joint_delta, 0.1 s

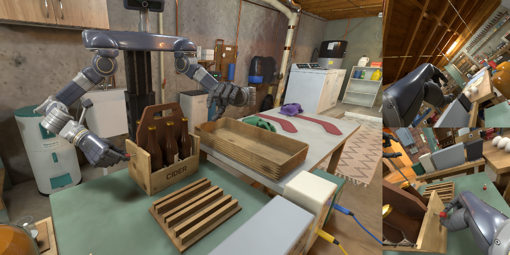R joints 97 51 -94 100 96 -53 12, 448 -242 133, 1 80 -59, 100 -7 -7, 3, tips 16 34 124, 16 58 125, 7 45 63, -11 43 56, -22 42 51. L joints 25 60 -58 65 137 -40 -89, 641 -36 317, 40 -77 -49, -10 49 -86, 20, tips 15 -23 125, 15 -72 125, 6 -44 74, -10 -40 66, -21 -39 59. Torso joints 591. Base. Camera 1034 -359 463, -78 51 -36, 53 85 3

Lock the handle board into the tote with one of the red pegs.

R508499496506499498499497t502516495i502485494m500500500r500500500l501499500 L500500500500500500500499t500500500i499500500m500500500r500500499l500500500 B500500500
